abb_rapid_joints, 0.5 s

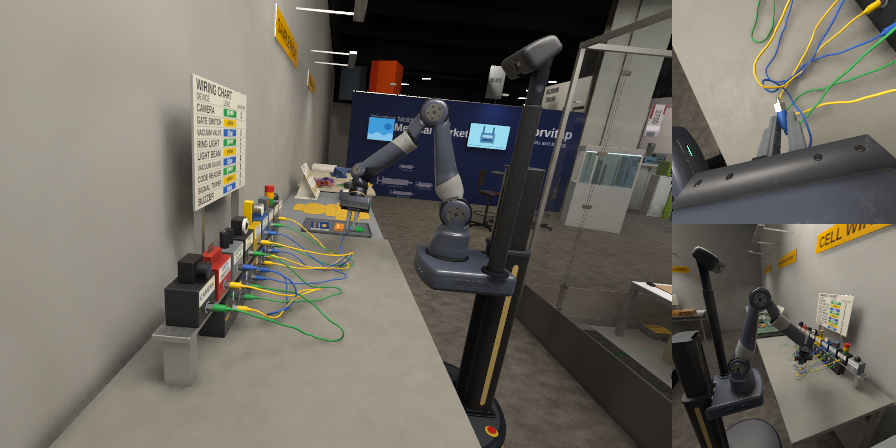R joints 13 26 105 37 55 -112, 445 22 141, 13 48 -87, 97 -25 0, 12. Torso joints 530. Base. Camera 505 1236 474, 0 -97 -26, -100 -2 9
MoveAbsJ [13.4,25.6,104.9,37.0,55.0,-112.2], vmax, fine, tool0;
g_MoveTo 12.1;
Set_torso [530.0];
Set_base [0.0,0.0,0.0];

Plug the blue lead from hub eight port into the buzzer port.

MoveAbsJ [20.8,32.1,94.1,35.3,39.6,-75.2], vmax, fine, tool0;
g_MoveTo 0.3;
Set_base [0.0,-0.1,0.0];
